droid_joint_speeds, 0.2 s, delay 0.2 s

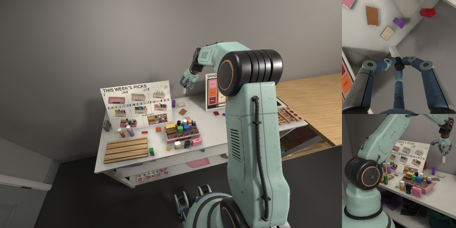R joints 10 33 72 16 45 -34, 671 -74 210, 40 11 -91, 88 23 41, 18, tips 0 -17 146, 14 8 146, -16 9 146. Torso joints 249. Base. Camera 48 191 693, 62 -16 -77, -25 -97 0

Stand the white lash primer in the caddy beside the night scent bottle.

[0.07, -0.54, 0.93, 0.22, -0.35, -0.32, 0.98, 0.000, 0.000, 0.000, 0.000, 0.000, 0.000, 0.000, 0.000, 0.000, 0.000, 0.000, 0.000, 0.00]
